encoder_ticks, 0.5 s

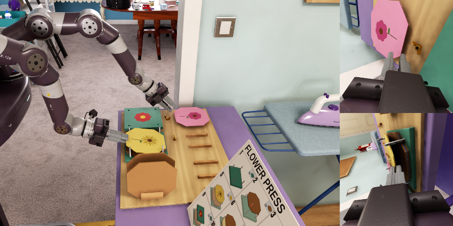R joints -46 35 77 60 46 -63 84, 477 36 58, 93 4 -37, -37 -1 -93, 3. L joints 8 63 16 72 -17 -15 -78, 678 264 51, 69 3 -72, -72 -3 -69, 17. Torso joints 800. Base. Camera 539 -850 739, 10 84 -54, 99 -10 4
1524,2442,2921,2735,2576,1333,2999,3,2144,2760,2234,2862,1850,1882,1163,17,800,0,0,2048

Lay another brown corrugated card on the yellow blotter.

1517,2447,2922,2734,2582,1334,3003,13,2144,2759,2234,2862,1850,1882,1163,17,800,0,0,2048
